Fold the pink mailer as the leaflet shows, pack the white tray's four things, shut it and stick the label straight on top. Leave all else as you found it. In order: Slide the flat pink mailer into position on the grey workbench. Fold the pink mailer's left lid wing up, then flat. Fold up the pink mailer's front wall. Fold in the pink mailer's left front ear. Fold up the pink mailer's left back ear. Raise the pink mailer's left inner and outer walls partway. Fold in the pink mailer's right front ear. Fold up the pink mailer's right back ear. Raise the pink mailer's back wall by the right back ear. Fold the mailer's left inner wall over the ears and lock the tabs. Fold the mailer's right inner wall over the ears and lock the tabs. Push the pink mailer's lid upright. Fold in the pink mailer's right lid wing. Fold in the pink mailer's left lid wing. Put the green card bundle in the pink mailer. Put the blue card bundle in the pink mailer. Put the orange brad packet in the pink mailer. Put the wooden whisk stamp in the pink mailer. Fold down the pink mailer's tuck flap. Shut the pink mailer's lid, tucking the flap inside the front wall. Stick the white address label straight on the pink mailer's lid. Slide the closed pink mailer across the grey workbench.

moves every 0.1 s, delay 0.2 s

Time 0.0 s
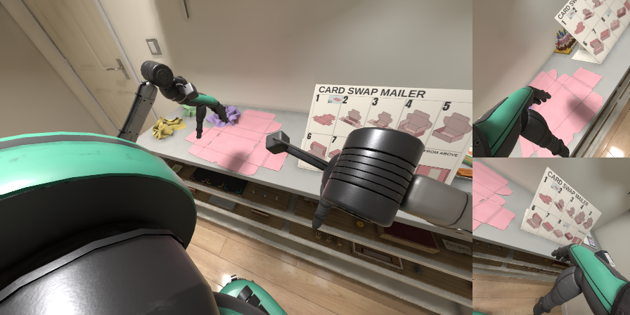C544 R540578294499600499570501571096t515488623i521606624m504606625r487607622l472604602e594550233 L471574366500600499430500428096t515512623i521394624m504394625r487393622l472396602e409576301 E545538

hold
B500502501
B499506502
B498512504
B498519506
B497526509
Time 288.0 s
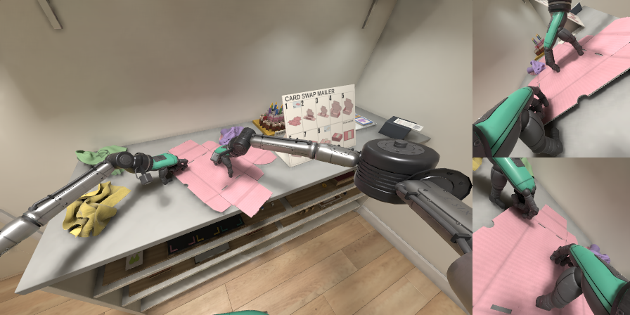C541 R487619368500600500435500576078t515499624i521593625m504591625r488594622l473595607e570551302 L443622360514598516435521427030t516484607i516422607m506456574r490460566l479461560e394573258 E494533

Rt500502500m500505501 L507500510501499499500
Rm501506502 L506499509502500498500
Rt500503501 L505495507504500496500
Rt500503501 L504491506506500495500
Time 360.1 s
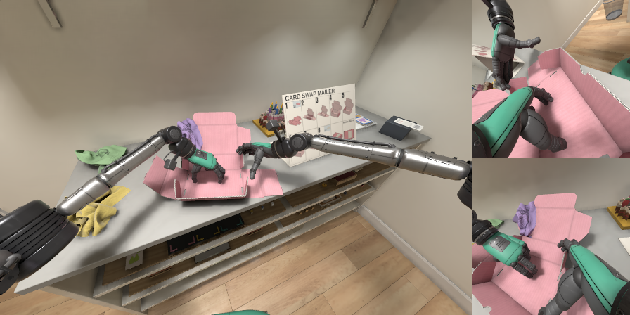C541 R506601355434570472475515596096t515464606i521630607m504629609r488632603l469625584e603544287 L474618351496600502401496491079t515500625i524406625m506406625r490459566l478461560e414569278 E494533

Rm496504498
R499510494496500500500
R498512489497501500500r500476511
R498514485497502499500r499477511e504494497
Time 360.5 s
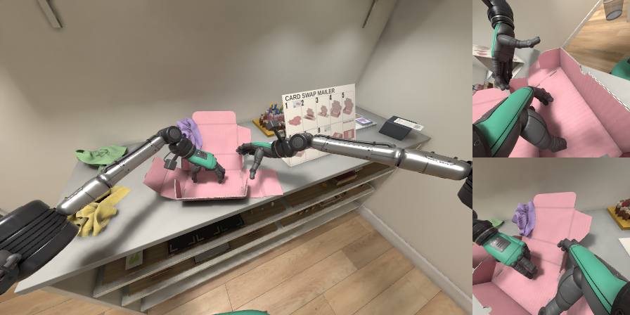C541 R506601355434570472475514596096t515464606i521630607m504631608r488631604l469625584e603543287 L474618351496600502401496491079t515500625i524406625m506406625r490459566l478461560e414569278 E494533

R498512485499503500500m494495503r501486505
R498513486500505499500m493489506r502499501
R498514485501506500500m492486508r502504499
R497515485501506500500m491484509r502508497
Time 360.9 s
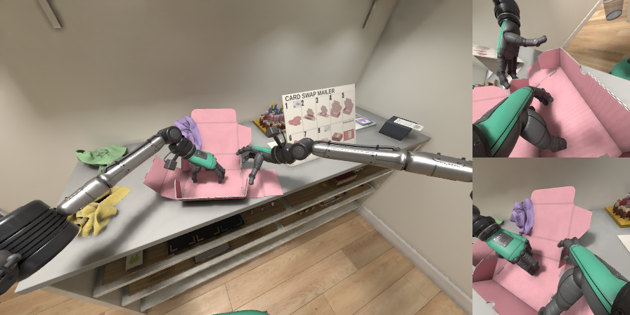C541 R505603350432570478479510597096t515464606i521630607m508642601r487609615l469625584e606541285 L474618351496600502401496491079t515500625i524406625m506406625r490459566l478461560e415569278 E494533

R495516485502507500500m491482510r502510496
R494518488504510500500m490481511r502510496 Lm499490502
R493519491507512501500m490482510r502510495
R495516496506511501500m490485508r503508495
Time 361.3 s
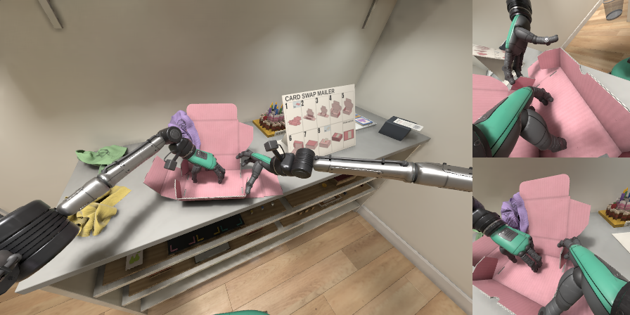C541 R503605345431571490487501599096t515464606i521630607m509635604r487618612l469625584e609548281 L474618351496600502401496491079t515500625i524406625m506406625r490459566l478461560e415569278 E494533

R498511500501507501500m489489505r503507496
Rm489494503r503506497
Rm491497501r503505497
Rm492499501
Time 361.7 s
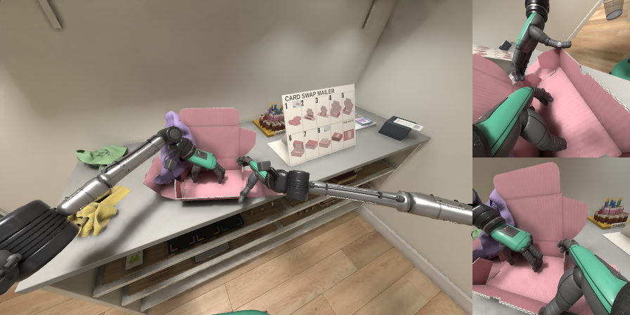C541 R501608342430571505499491600096t515464606i521630607m504623611r487628606l469625584e609556278 L474618351496600502401496491079t515500625i524406625m506406625r490459566l478461560e415569278 E494533

Rm493500500
Rm494501500 Lm500490502
Rm494502500
Rm494502500r502499501
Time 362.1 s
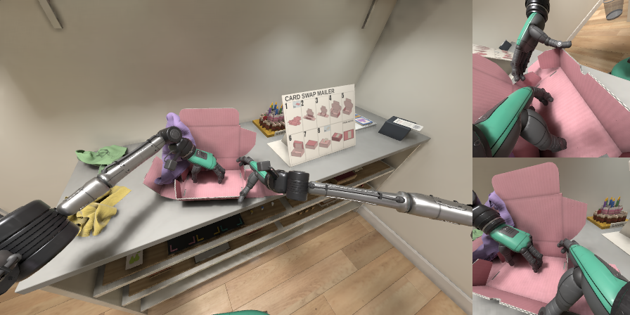C541 R501608342429571505499491600096t515464606i521630607m502625611r488633603l469625584e609556278 L474618351496600502401496491079t515500625i524406625m506406625r490459566l478461560e415569278 E494533

Rm495502499r502498502
Rm495502499r502496502
Rr502495503 Lm499491503
Rm495501499
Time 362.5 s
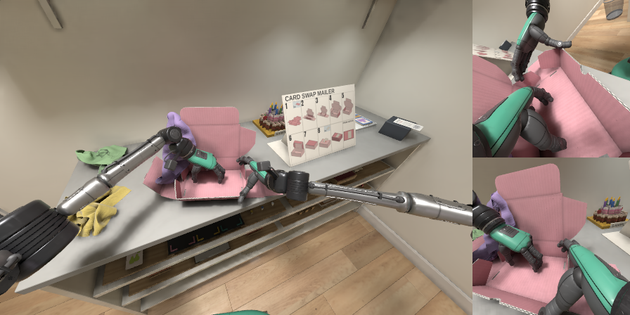C541 R501608342429571505499491600096t515464606i521630607m502628609r488635602l469625584e609556278 L474618351496600502401496491079t515500625i524406625m506406625r490459566l478461560e415569278 E494533

Rm496502499r502494504
hold
Rt500501501i500499501m497500501r502493505l500500501 Lm500490502
R501505505498502500500t500506506i500493506m500494505r500489509l502495506
R502504507t500512510i500488510m500488510r500485512l503491510 Lm500490501
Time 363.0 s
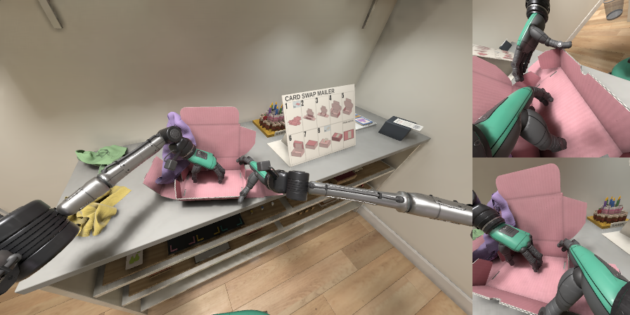C541 R501608342429571505499492600096t515464606i521630607m503629609r488634602l469625584e609556278 L474618351496600502401496491078t515500625i524406625m506407626r490459566l478461560e415569278 E494533

R503502509498503500500i500488509m499488509r500487510l502489511
R504502510499504500500t499509507i500488508m498488508r501486509l501495505 Lm499490501
R503502510500504500500t499504503i500500499m498501498r501495504
R502502509500503500500t498500498
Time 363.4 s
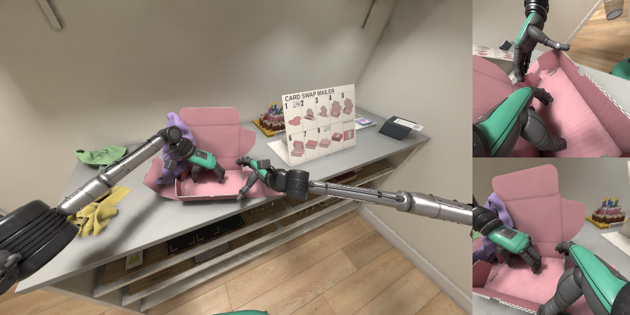C541 R502607344430571507501492600096t516471613i521617617m506619618r487622613l472614595e609556278 L474618351496600502401496490079t515500625i524406625m507406625r490459566l478461560e414569278 E494533

R502502508t498503500i500499500m498500499r501495502l500497502
R502503506499502500500t498505502r501492504l500496503
Li499501500
Rt500504502i500498502m498498502r501493504l500498502 Lm499491502
